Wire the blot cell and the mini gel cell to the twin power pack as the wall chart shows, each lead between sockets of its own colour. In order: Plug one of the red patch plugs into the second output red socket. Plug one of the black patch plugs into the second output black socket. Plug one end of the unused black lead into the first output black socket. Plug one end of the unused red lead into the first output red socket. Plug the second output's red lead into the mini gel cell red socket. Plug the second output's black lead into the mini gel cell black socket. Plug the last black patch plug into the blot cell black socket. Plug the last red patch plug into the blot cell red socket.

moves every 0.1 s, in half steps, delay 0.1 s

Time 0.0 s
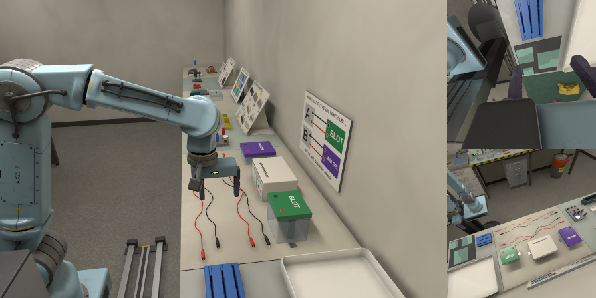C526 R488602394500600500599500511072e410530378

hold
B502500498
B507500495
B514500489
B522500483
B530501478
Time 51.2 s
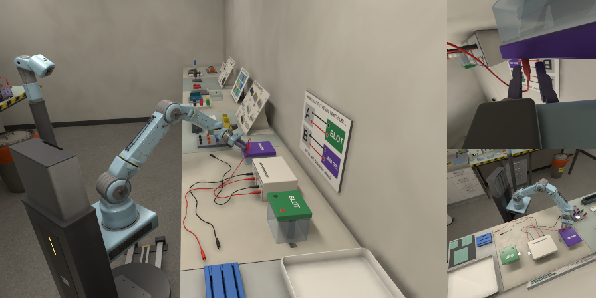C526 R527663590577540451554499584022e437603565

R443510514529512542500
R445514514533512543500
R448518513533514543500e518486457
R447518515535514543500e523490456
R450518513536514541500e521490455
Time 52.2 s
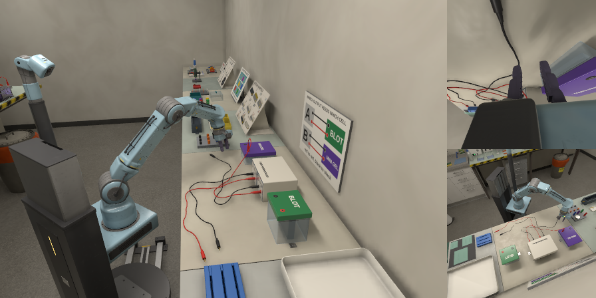C526 R497672599514598489572497569028e443595544

R453520516539514538500
R456520514537512535500
R462514512531510528500
R475510509522508519500
R487506503512504511500
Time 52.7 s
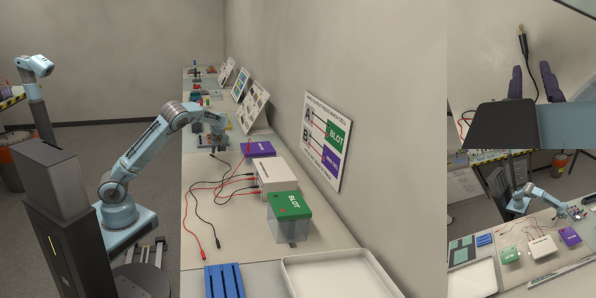C526 R485676604484596523580500560028e450597530

R498504500503502503500
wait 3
R500500500
hold
hold
R496516516500496500500
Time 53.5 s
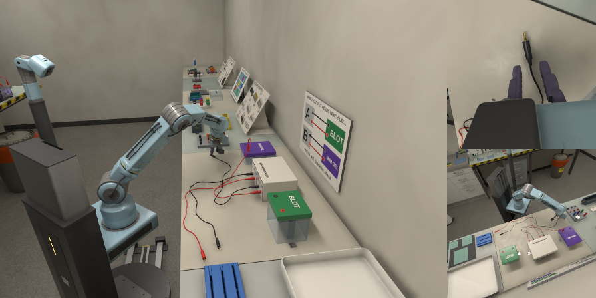C526 R483677604480594528581500558028e452597528

R493534529500494500500
R494540527
R492532515500498500500
R494518507
R497506503
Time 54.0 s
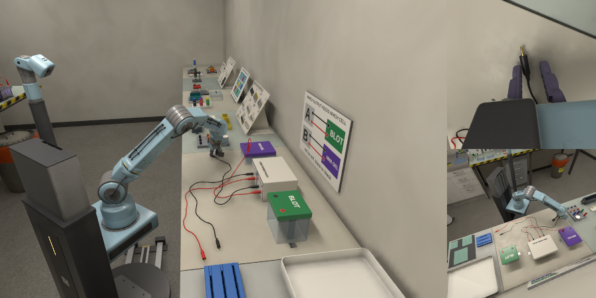C526 R482684609479594527580500560028e455602533

hold
R500502500500500500472
hold
hold
hold
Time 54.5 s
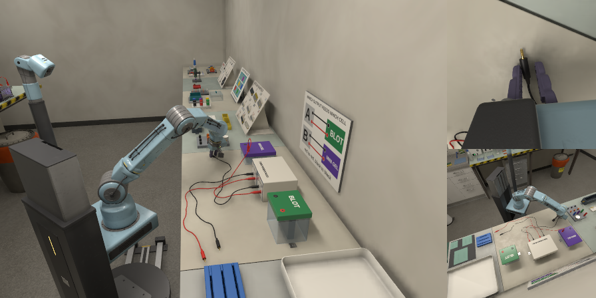C526 R482685609480594527580500561015e455602533

hold
hold
hold
hold
R502480499493498494500
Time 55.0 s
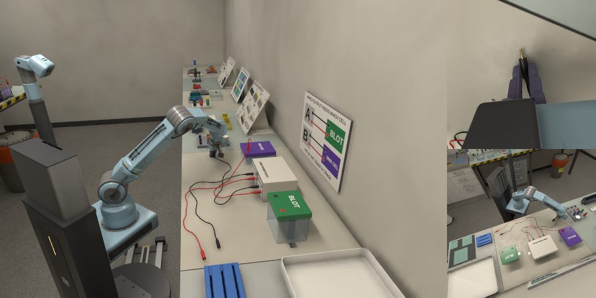C526 R482685610480594527580500561011e455602533

R511458498485496486500
R528450502475492476500
R546454505466490468500
R554458506463488463500
R560462506464488461500
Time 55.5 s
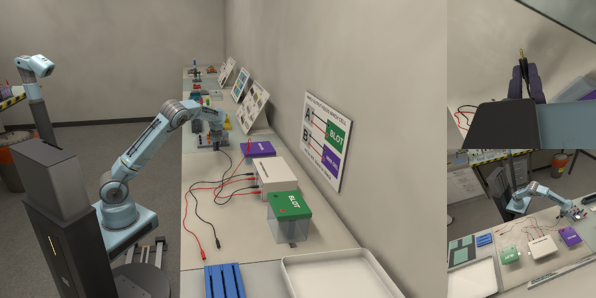C526 R489674610498600506575498566011e447598542

R564464507464488461500
R562464506464490461500
R562462506462490460500
R562464506462488460500
R562468508464488461500
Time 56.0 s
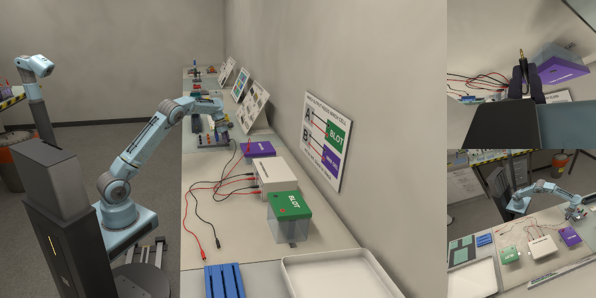C526 R506664611534591474567496574011e441602559

R564472509464488459500
R564478509464488459500
R561482510466488459500
R561490512469488458500e503548540
R559500512470488460500
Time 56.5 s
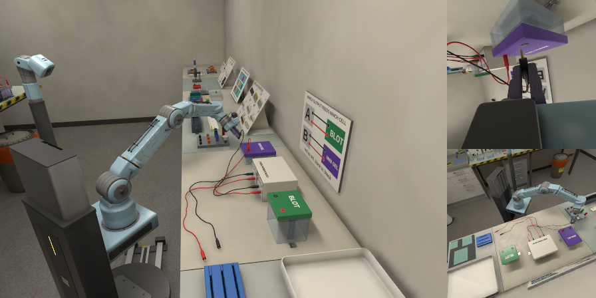C526 R523657614566559454558498582011e437613574

R547506509475490467500
R531508507483492476500
R518506504
hold
R502502499498500500500
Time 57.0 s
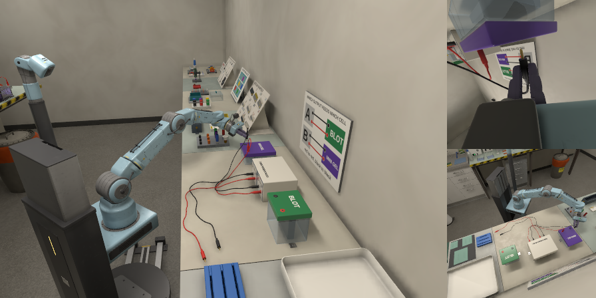C526 R532658615580536451552500585011e438623581

R500502500
R500502500500500500500
hold
hold
hold
R491500484499500498500
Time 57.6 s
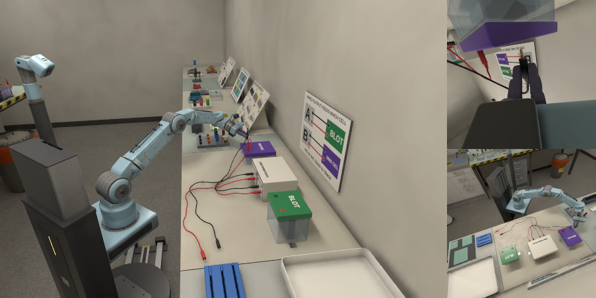C526 R532658615580535451552500585011e438623581

R487500468
R485502468499500496500
R489510477
R494522488
R499528496
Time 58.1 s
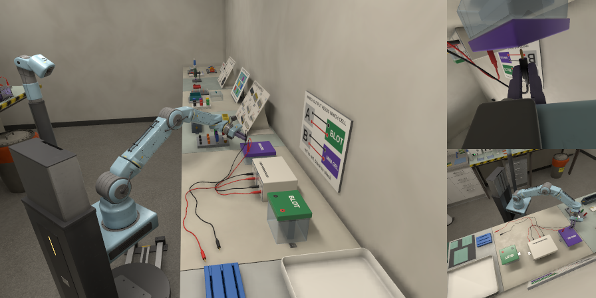C526 R529659609581532451552500585011e436616578

R500534500
R500534500
R500528500
hold
R500522500499502504500
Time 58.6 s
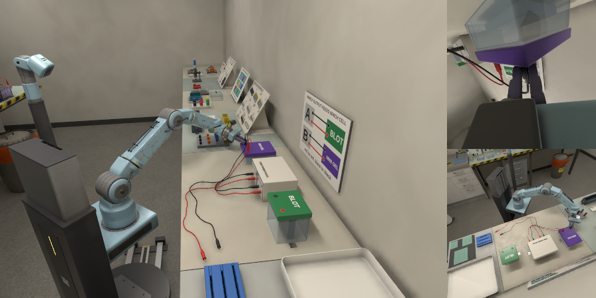C526 R529664609582531451552499585011e436618579

hold
hold
R500512500
R500502500499500506511
hold
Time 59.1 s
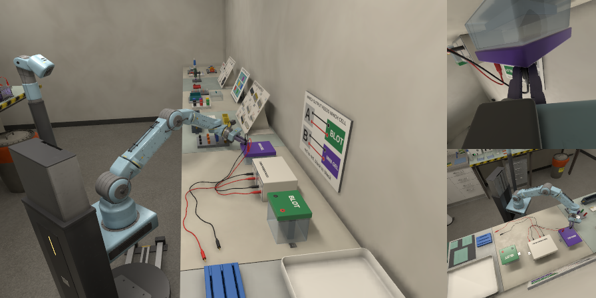C526 R529664609581531450552499585011e436618579

R502498500
R502498500502500500500
hold
hold
R480492506501510502500
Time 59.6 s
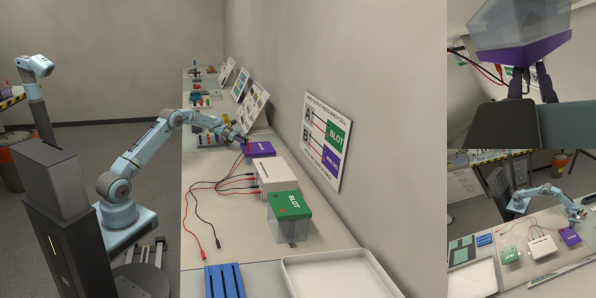C526 R529664609581532450552500585022e436618579

R460484505507522506500
R451482489513534505500
R458480461517544506506
R464482451521550507500e509494488
R468482443523552505500
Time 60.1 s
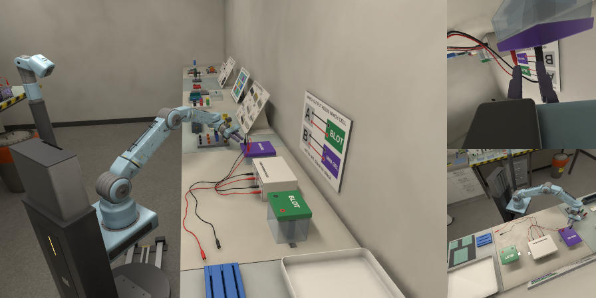C526 R520660606566540436571495570022e434617581

R470484442521552505500
R468482441521552505500
R470482442523552505500
R470484442522552503500
R471488438522554501500
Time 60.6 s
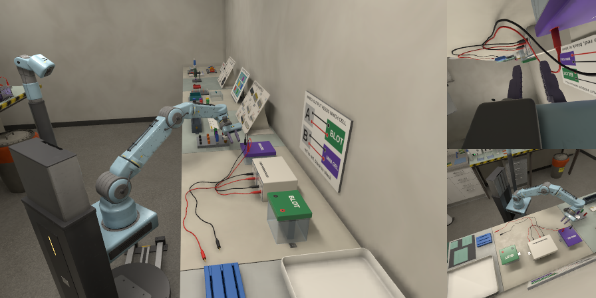C526 R511656590528559424596488527028e437613575

R475490433521554497500
R478494425518554492500
R478498425515552489500
R481502422513550487500e507454434
R482504420514552483500e504454429
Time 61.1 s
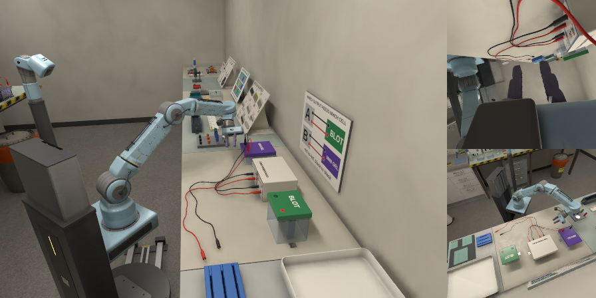C526 R504654572495572431595483475028e440603562

R484506416513552480500
R486508417511552480500
R489510415509550479500
R489512413507550477500
R492512412506550475500
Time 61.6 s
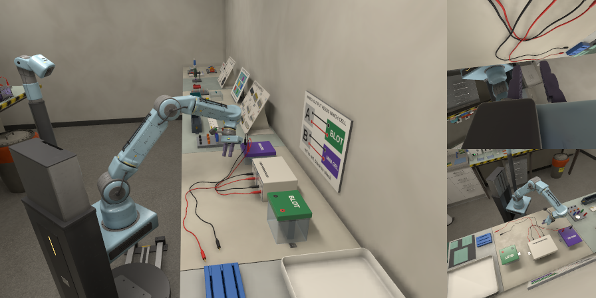C526 R500656549479582447568473432028e439592544

R494514412504550474500
R492516412504550474500
R494516412504548474500
R495516408502548474500
R496518411500548473500
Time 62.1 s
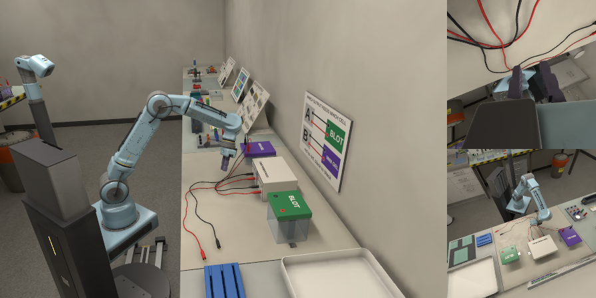C526 R497660524478590461521466408028e434584530

R496518409500550473500
R497518407500550473500
R497518407498548473500
R497520407498548473500
R497522405498548473500
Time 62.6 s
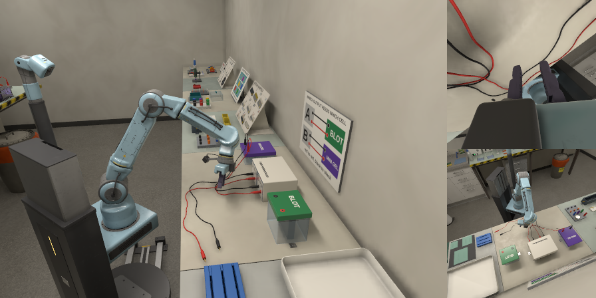C526 R496665499485594470469467411028e431580521

R499520407496548472500
R500520403496548472500
R499520405496546472500
R498522403496548472500
R499522405496548472500
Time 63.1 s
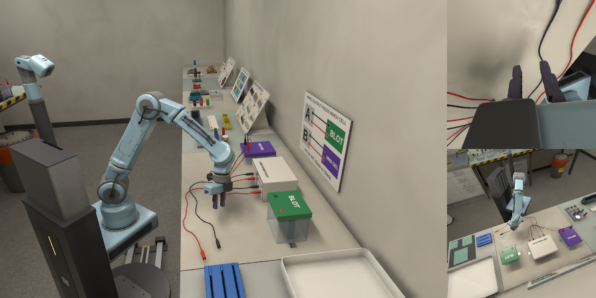C526 R495671473497596472425479437028e432580514

R499520407496546474500
R499518416497542477500
R498514436498534481500
R500510455497522487500
R499504479497510493500
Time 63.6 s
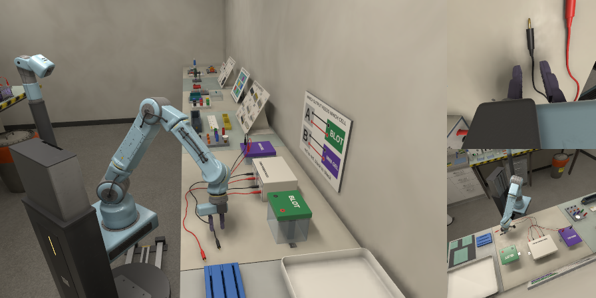C526 R495676449507595468404498474028e437583507

hold
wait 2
R500500500
hold
hold
R495516485500502500500
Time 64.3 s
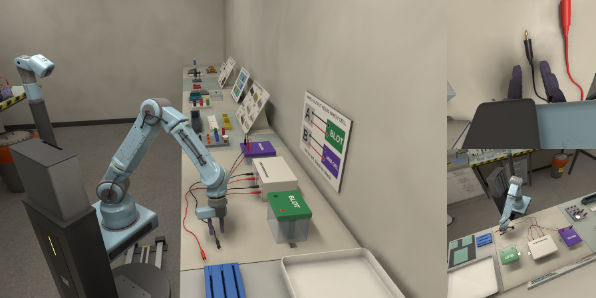C526 R495677446508594467402500478028e438584506

R492530472
R494536472
R500532484
R502520492e511508486
Re502502492
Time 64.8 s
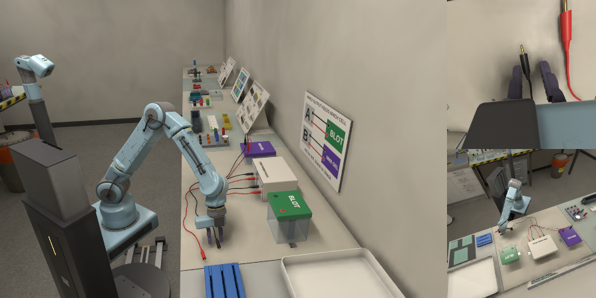C526 R494684441508594467402500479028e442587502

R498500500
R500500500500500502472
hold
hold
hold
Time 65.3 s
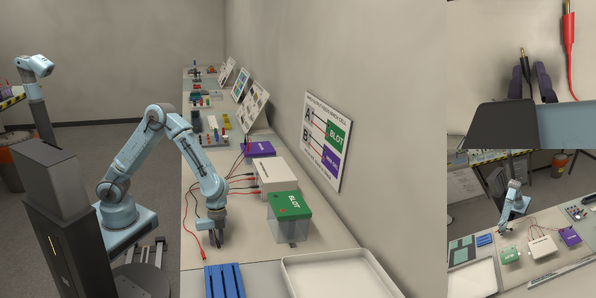C526 R494685441507594466402500479016e442587502

hold
hold
hold
hold
R501478502510506500500
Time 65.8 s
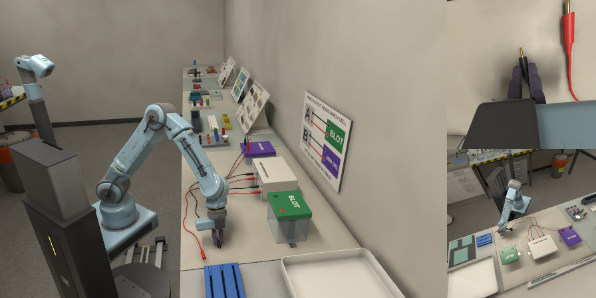C526 R494685441507594466402500479011e442587502

R506458508520514503500
R519450517531520501500
R533452526539524499500
R538454529546526496500
R544458533548526495500
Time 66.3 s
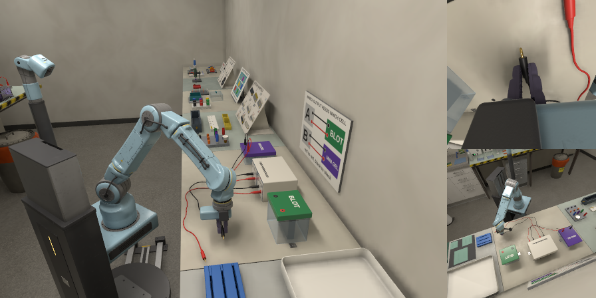C526 R499673445503600491400503496011e440586496

R546460531546528494500
R548458532547528492500
R548460534547528490500
R550460534548528488500
R552462533546526486500
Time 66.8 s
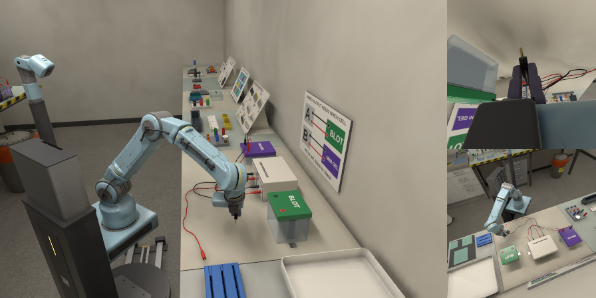C526 R511662454514594532403506524011e442590487

R554462531545528484500
R556462533545528482500
R556464532545528482500
R556464532544528479500
R557466530542530477500
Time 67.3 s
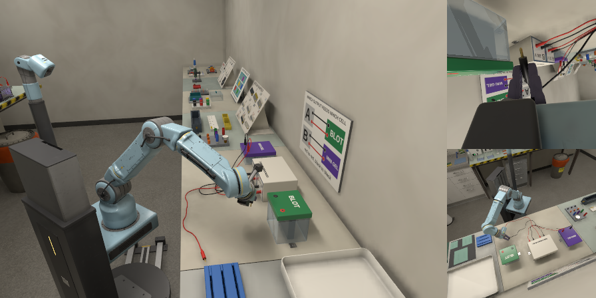C526 R526651463539569561414504550011e444594480

R557468530540528476500
R555470527538528478500
R545476521531524481500
R530484513520516486500
R515492506510508494500
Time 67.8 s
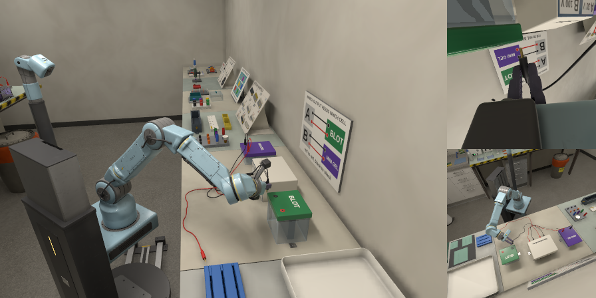C526 R540643470565537566428500570011e445595480

hold
hold
hold
hold
hold
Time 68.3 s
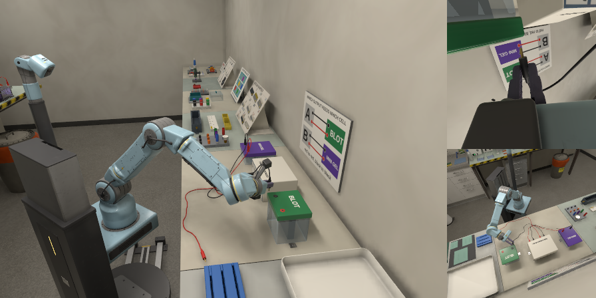C526 R541642470567535566430500571011e445595480

hold
R512502491502500499500
R525504479
R526508477
R518510486500500498500
R510520492
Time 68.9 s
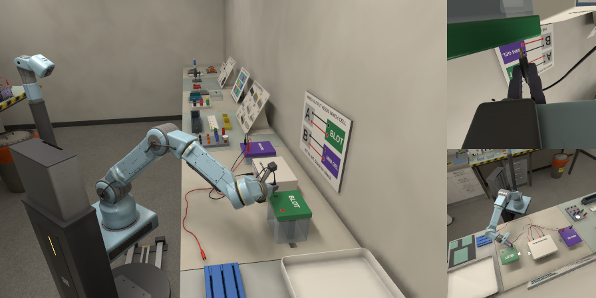C526 R545643466567533566430500571011e448599477

R503530497
R500534500
R498536500
R498530500
hold
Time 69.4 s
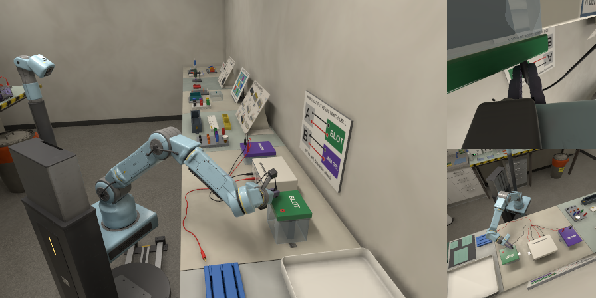C526 R546649466568531567430500571011e450602475

hold
R500510500
R500502500497500505511
R500500500
hold
hold
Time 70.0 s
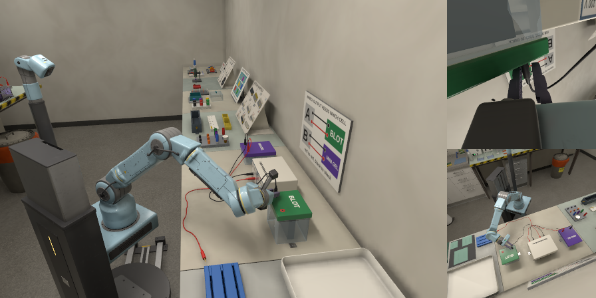C526 R546649465567533566430500571021e450602476

hold
hold
R481494483495494505500
R463492467485488511500
R444502460476480517500
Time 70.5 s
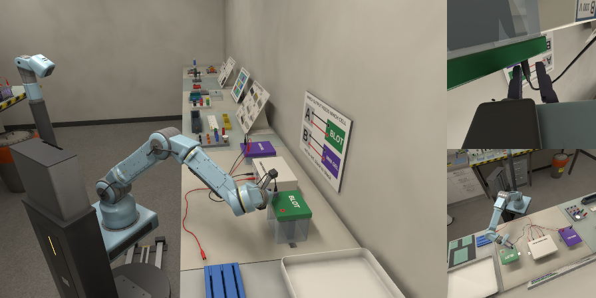C526 R544648463564537567428500569022e450602475

R434514466466472521506
R428522467460470524500
R429524471458470523500
R430528474456468521500
R428530473457468519500
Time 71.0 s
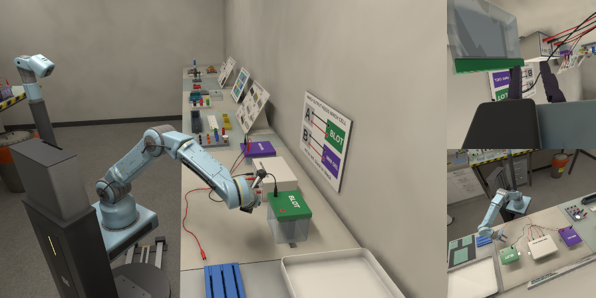C526 R525653454537570561412505548028e446599474

R431532472455468516500
R433534470454470514500
R435534473452470512500e477468530
R433534470451468509500e473464535
R435536469451468507500
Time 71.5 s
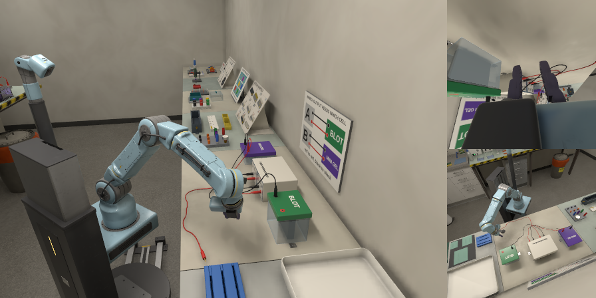C526 R507662447513594532402507519028e442592480

R439538471452470505500
R439536471450470503500
R439536470451470501500
R443536470453470499500
R447534473455472500500
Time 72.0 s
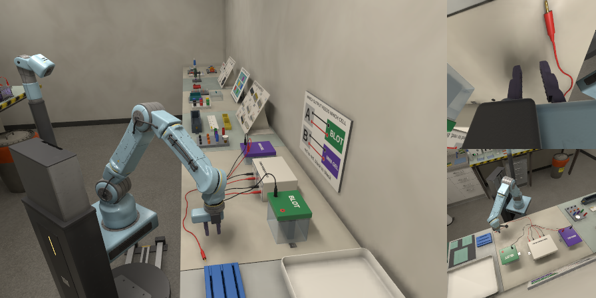C526 R490672438507599490401505487028e434583491

R459524480463476500500
R472518487475482500500
R485510492486492499500
hold
hold
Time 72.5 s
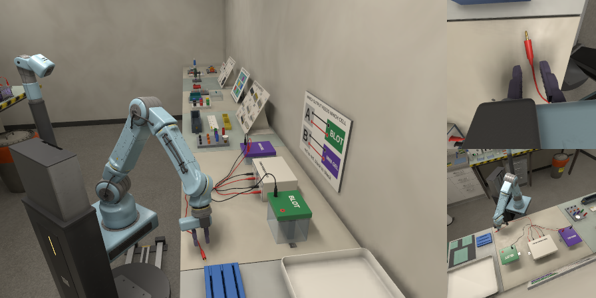C526 R482677434511594467404501471028e431580497

hold
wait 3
R495518485500498502500
R492534472
R496538472
R500532484
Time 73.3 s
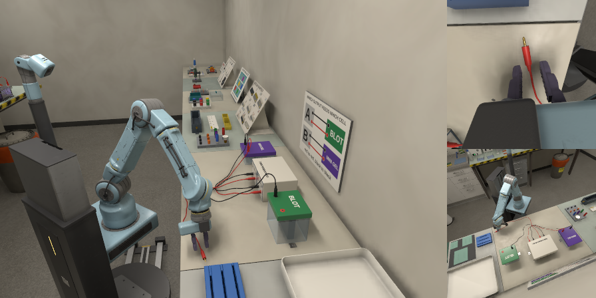C526 R481681431510594467405500470028e433582495

R502520492
R500506498
hold
R500500500500500500472
hold
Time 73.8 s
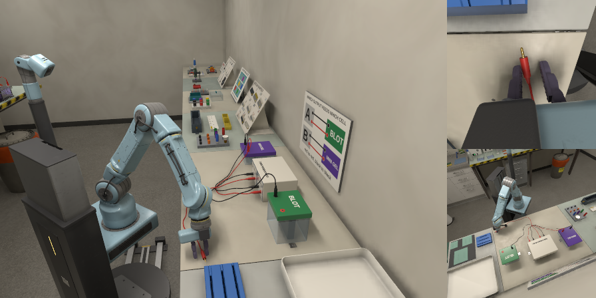C526 R481685429510594467405500470028e436584492

hold
hold
hold
hold
hold
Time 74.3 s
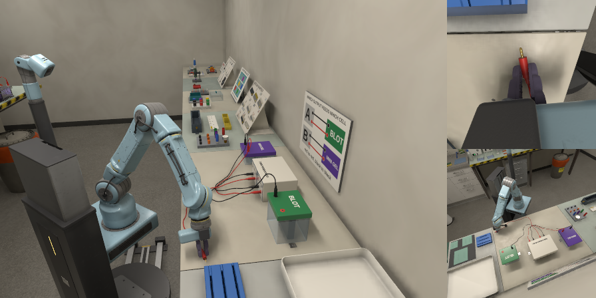C526 R481685429510594467405500470011e436584492

hold
R501478502510506502500
R509456506519514505500
R524448510530520503500
R543450518541526501500
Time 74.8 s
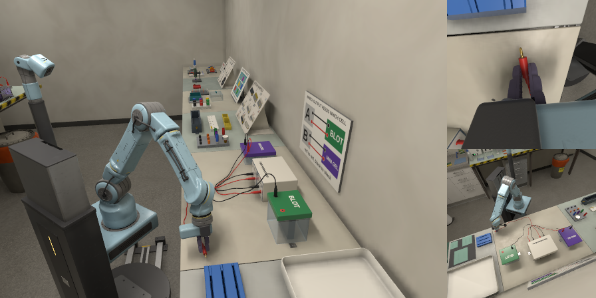C526 R483679430506597476403501477011e434583491

R554452523545530500500
R560456526548530499500
R560458524548530497500
R564458525548532497500
R566460526548530495500
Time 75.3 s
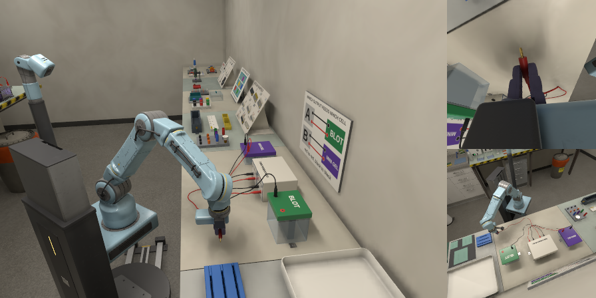C526 R497666436507598517400505507011e438588482

R566462526547530490500
R568462524546530486500
R572462525546530486500
R575464523547530484500
R573466521545532482500
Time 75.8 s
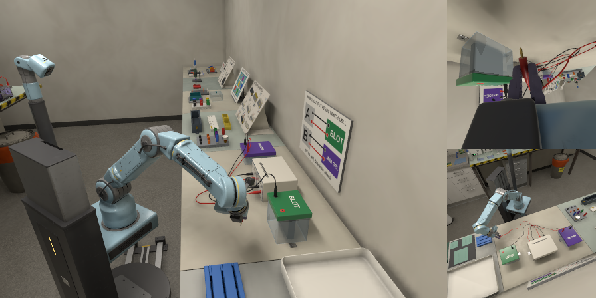C526 R516655443526581552407506537011e444598471

R573466521544532479500
R573468521542530479500
R574468519540532476500
R570470516538530478500e506512493
R557478513531524482500
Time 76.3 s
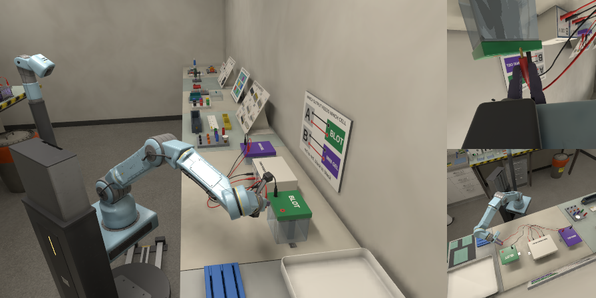C526 R536645448556549567422503563011e448604467

R539486507522518487500
R521492505510510492500
R508498502503504497500
hold
hold
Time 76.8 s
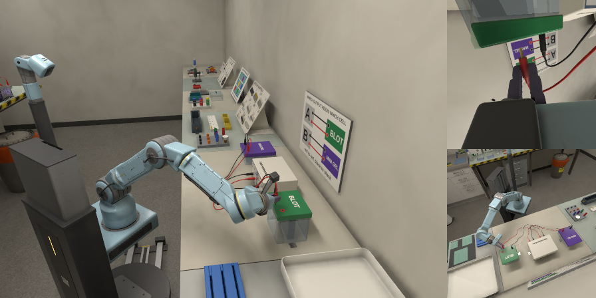C526 R544643450567534566430500571011e449606467

hold
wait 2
R512502491
R525502479
R528508478502500499500
R520510484
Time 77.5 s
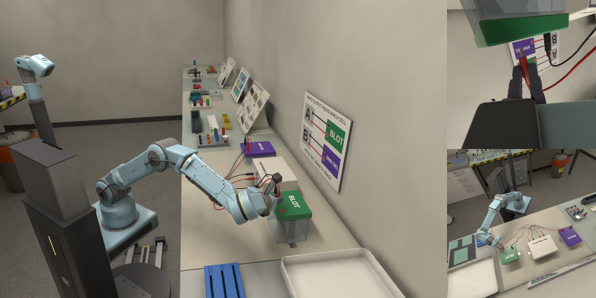C526 R546643447567535566430500571011e451609465

R510520490
R503530497
R500534500
R500536500
R500532500
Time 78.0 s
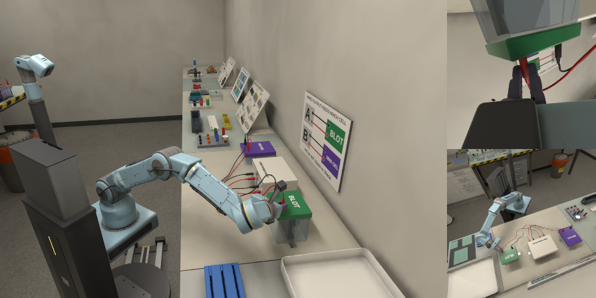C526 R549647445568532566430501571011e453614462

hold
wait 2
R500512500
R500504500497500505511
R500502500
hold
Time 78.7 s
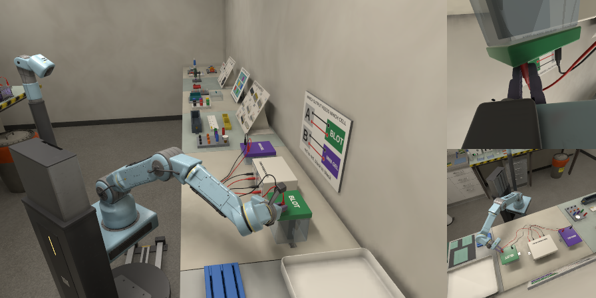C526 R549649445568533566430500571012e453615462

R500498502
hold
hold
R489492487
R473486473
